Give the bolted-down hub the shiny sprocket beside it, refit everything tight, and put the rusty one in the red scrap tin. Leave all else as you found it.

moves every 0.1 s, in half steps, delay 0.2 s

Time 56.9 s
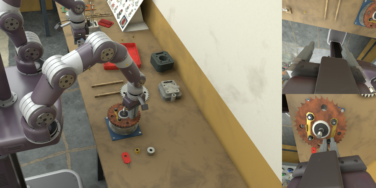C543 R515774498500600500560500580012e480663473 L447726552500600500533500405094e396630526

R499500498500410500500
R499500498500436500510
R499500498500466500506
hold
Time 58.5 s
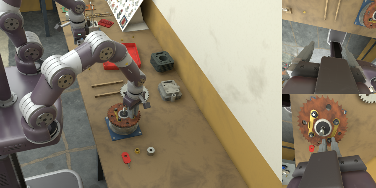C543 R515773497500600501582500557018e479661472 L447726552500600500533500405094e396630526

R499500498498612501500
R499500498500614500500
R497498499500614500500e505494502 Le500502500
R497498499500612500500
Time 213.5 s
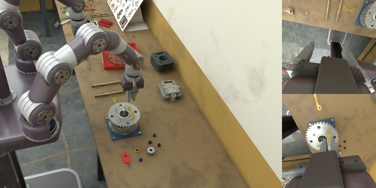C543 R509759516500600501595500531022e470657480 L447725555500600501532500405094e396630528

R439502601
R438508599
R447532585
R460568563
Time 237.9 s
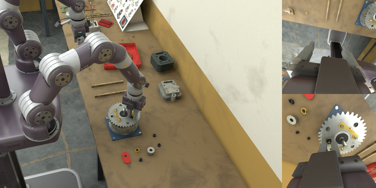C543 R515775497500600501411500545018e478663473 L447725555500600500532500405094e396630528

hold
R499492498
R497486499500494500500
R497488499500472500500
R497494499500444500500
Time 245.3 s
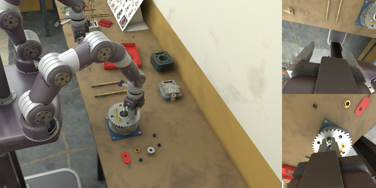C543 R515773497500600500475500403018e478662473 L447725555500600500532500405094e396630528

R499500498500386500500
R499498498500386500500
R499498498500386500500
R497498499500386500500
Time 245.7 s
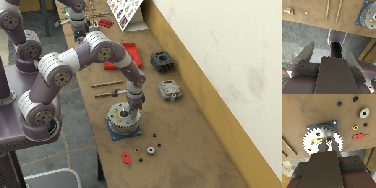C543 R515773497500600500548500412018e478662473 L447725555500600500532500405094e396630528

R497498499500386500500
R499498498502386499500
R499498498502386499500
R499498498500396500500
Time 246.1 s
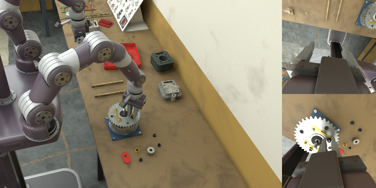C543 R515773498500600500598500480018e478662473 L447725555500600500532500405094e396630528

R497498499499414498500
R497502499499444498500
R497510499500476500500
R499510498
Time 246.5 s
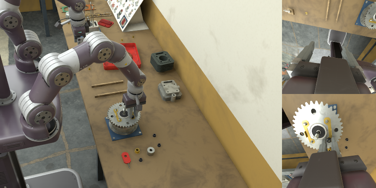C543 R515773498501600500585499552018e478662473 L447725555500600500532500405094e396630528

R499504498
hold
hold
R497498499500500500482
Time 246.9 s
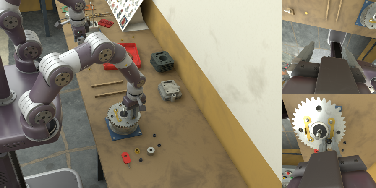C543 R515775497500600500584500554018e478663473 L447725555500600500532500405094e396630528

hold
hold
hold
R498498496500504500500
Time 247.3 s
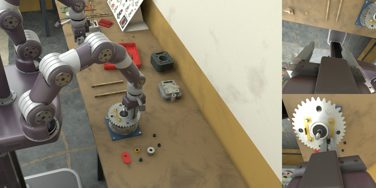C543 R515775498500600500584500554012e478663473 L447725555500600500532500405094e396630528

R499498498500524500500
R499498498500552500500
R499498498500580500500
R498498496500598500500
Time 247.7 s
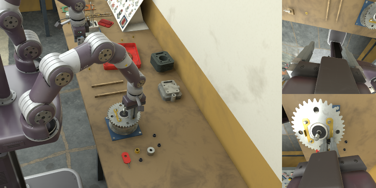C543 R515775498500600500593500536012e478664473 L447725555500600500532500405094e396630528

R498498496500608500500
R496498497500610500500
R496498497500610500500
R496498497500610500500
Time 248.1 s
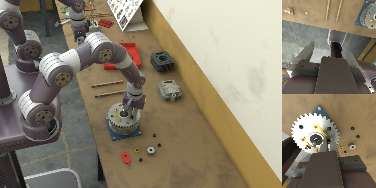C543 R515775498500600501587500450012e478663473 L447725555500600500532500405094e395630528

R496498497500610500500
R496498497498610501500
R496498497498610501500
R496498497500610500500
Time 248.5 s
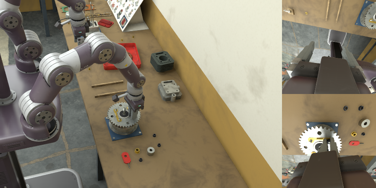C543 R515775497500600500521500402012e478663473 L447725555500600500532500405094e395630528

R496498497500610500500
R495498498500610500500
R495498498500610500500
R495496498500610500500
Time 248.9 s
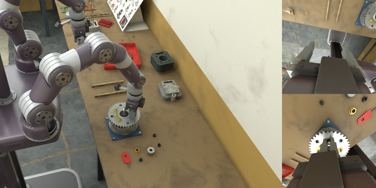C543 R515775497500600500450500414012e478664473 L447725555500600500532500405094e395630528

R496496500500610500500
R496496500500608500500
R496496500500596500500
R497496499500580500500
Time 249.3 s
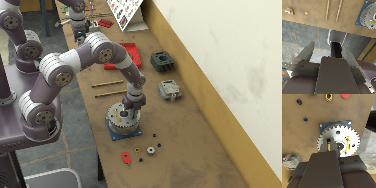C543 R515775497500600500401500488012e478663473 L447725555500600500532500405094e395630528

R497496499501560502500
R497496499500544500500
R497496499500536500500
R497496499500534500500
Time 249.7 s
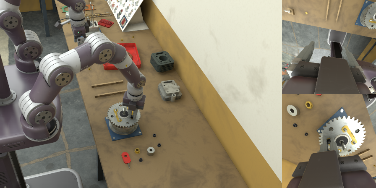C543 R515775497500600500405500530012e478664473 L447725555500600500532500405094e395630528

R497496499500532500500
R497496499500528500500
R497496499500518500500
hold
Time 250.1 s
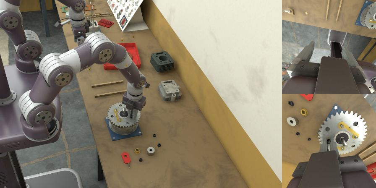C543 R515775497500600500413500549012e478664473 L447725555500600500532500405094e395630528

hold
R497496499500502500510
R497496499500502500506
hold
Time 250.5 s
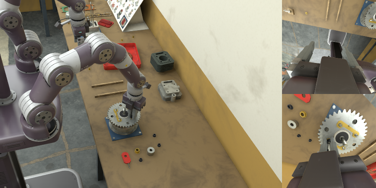C543 R515775497500600500414500551018e478664473 L447725555500600500532500405094e395630528

hold
R499496498
R499480498
R502464499500492500504
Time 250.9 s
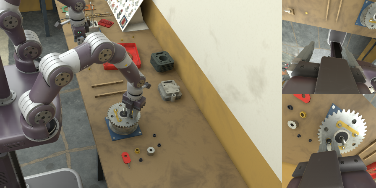C543 R515774497500600500414500552018e478663473 L447725555500600500532500405094e396630528

R521464498500458500500
R543474496500420500500
R555488497500400500500
R559498497500394500500
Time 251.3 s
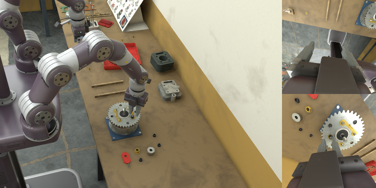C543 R520768497500600500403500523022e479661472 L447725555500600500532500405094e396630528

R559500497500394500500
R559498497502394499500
R555500497502392499500
R550506497500392500500
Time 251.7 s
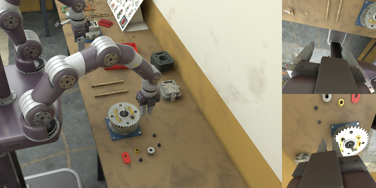C543 R533768497500600500416500445022e485667471 L447725555500600500532500405094e395630528

R544512498500392500500
R539520498502392499500
R530528498501392497500
R521536498501392497500
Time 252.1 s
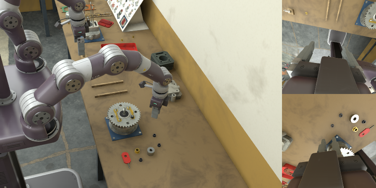C543 R545771497499600500493500400022e492676471 L447725555500600500532500405094e395630528

R513542498502392499500
R506548499502396499500
R502546499501408497500
R500542500499424498500
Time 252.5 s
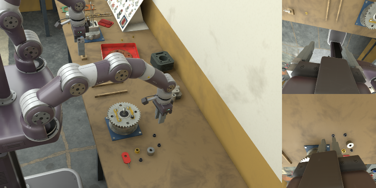C543 R547780496500600501560501420022e495685472 L447725555500600500532500405094e395630528

R498534501499454498500
R497526499500482500500
R496514497
R497504499
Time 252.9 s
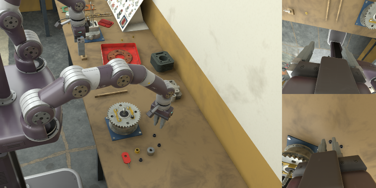C543 R547788497500600500585500448022e496691473 L447725555500600500532500405094e395630528

hold
hold
hold
R490508485
R484520472
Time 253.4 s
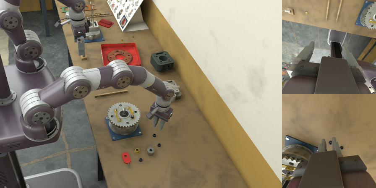C543 R547789497500600500585500448022e496691473 L447725555500600500532500405094e395630528

R479526468
R481528472
R489524483
R495520494
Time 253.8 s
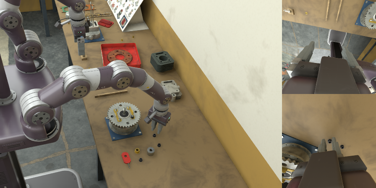C543 R544794491500600500585500448022e497691470 L447725555500600500532500405094e395630528

R497512499
R497504499
hold
R497498499502500499478
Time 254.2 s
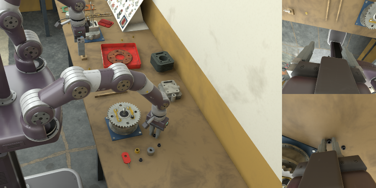C543 R543798490500600500585500448022e497693470 L447725555500600500532500405094e395630528

hold
hold
R499498498
hold
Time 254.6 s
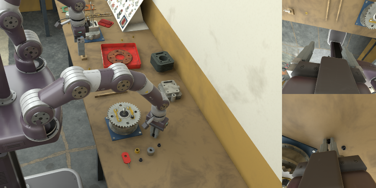C543 R543798490500600501585500448012e497693470 L447725555500600500532500405094e395630528

hold
R497474499
R499446498
R499412498
R497388499
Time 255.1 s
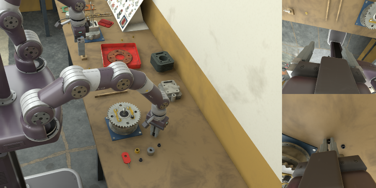C543 R543792490501600501585500448012e496688469 L447725555500600500532500405094e395630528

R497376499498500501500
R494378501498492501500
R471402510499458503500
R445434519499420503500
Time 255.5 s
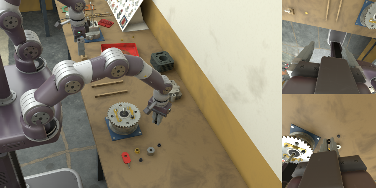C543 R543767490501600501587499450012e490670467 L447725555500600500532500405094e395630528

R428466526500396500500
R421486529500388500500
R421496529500386500500
R421500529501384502500
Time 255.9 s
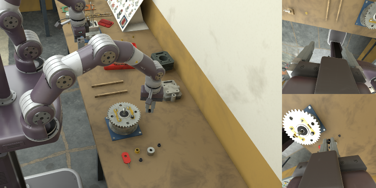C543 R529758495501600501598499519012e480659468 L447725555500600500532500405094e395630528

R421500526501384502500
R421498526500384500500
R420498527500386500500
R421498526500388500500
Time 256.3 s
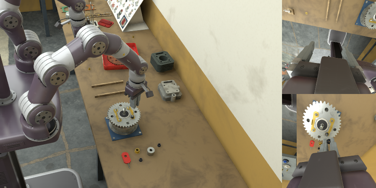C543 R512759501501600501548499588012e471654471 L447725555500600500532500405094e396630528

R429504525501398502500
R441514521499414503500
R464532514501448502500
R487544505501480502500
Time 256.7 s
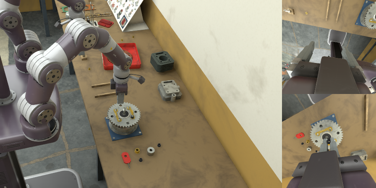C543 R496761507500600500469500595012e463651474 L447725555500600500532500405094e396630528

R497548499
R499542498502500499500
R499524498
hold
